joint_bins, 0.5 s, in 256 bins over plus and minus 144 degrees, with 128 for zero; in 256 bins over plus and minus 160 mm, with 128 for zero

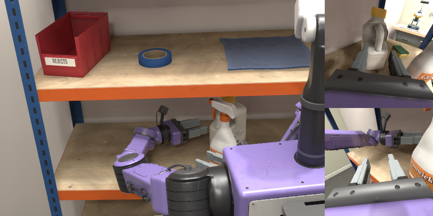R joints 112 -8 40 110 -39 85 124, 480 148 971, 74 67 -6, 67 -74 0, 45. L joints 65 30 103 43 151 71 -126, 695 129 963, 30 -95 -5, -95 -30 0, 50. Torso joints 759. Camera -707 340 1807, 88 -5 -47, -9 -99 -6

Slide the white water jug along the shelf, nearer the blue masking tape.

128 128 128 128 128 128 128 122 127 118 136 120 119 127 131 135 129
